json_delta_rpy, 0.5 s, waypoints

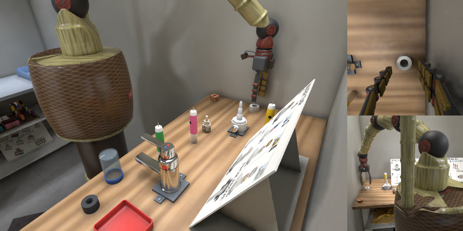R 771 70 82, -2 -1 -100, 52 85 -1, 62. Base. Camera 515 -840 477, -13 87 -48, 99 11 -6

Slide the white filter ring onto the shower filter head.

{"arm": {"position": {"x": -4.0, "y": -0.6, "z": -55.4}, "rotation": {"roll": 0.1, "pitch": -0.5, "yaw": 0.1}}, "base": {"forward": 0.0, "left": 0.1, "turn_left": 0.0}}
